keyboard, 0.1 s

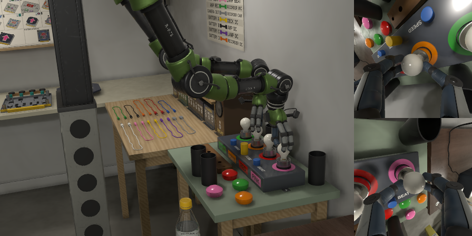R 337 590 1450, 11 88 -46, 22 -47 -85, 35, tips 0 -26 145, 12 27 146, -12 26 146. L 282 589 1662, -17 88 -44, 32 48 82, 35, tips 0 27 145, 12 -26 146, -12 -25 146. Base. Camera 713, -2 30 95, 100 6 0

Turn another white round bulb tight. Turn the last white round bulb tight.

R> d1 s1 e12 x15 L> d1 e10 x15
